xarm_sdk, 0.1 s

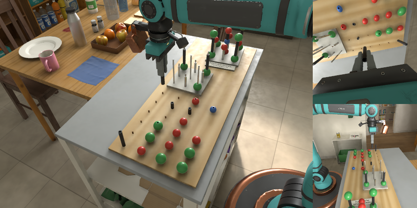R 609 -64 215, 0 0 -100, 0 100 0, 12. Camera 288 502 689, 39 -61 -69, -88 -47 -7
arm.set_servo_cartesian([609.2, -63.7, 215.4, 179.8, 0.2, 179.8])
arm.set_gripper_position(93)

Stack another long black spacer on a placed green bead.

arm.set_servo_cartesian([580.9, -132.3, 220.4, 180.3, 0.0, 179.8])
arm.set_gripper_position(3)
